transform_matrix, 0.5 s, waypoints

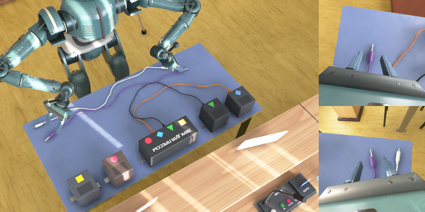R 380 -412 54, 24 -60 -76, -93 -38 1, 56. L 369 332 55, 10 64 -76, 99 -16 -1, 52. Base. Camera 1434 -545 1639, -46 33 -82, 53 84 4
right matrix: 0.296 -0.925 0.238 0.380 -0.705 -0.379 -0.599 -0.412 0.644 0.009 -0.765 0.054; gripper: 0.056
left matrix: 0.127 0.987 0.100 0.369 0.753 -0.161 0.638 0.332 0.646 -0.006 -0.764 0.055; gripper: 0.052
base: 0.000 0.000 0.000

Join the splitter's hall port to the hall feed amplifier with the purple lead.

right matrix: 0.286 -0.931 0.227 0.382 -0.710 -0.365 -0.602 -0.420 0.644 0.011 -0.765 0.013; gripper: 0.028
left matrix: 0.120 0.988 0.094 0.369 0.754 -0.153 0.639 0.338 0.646 -0.006 -0.764 0.014; gripper: 0.028
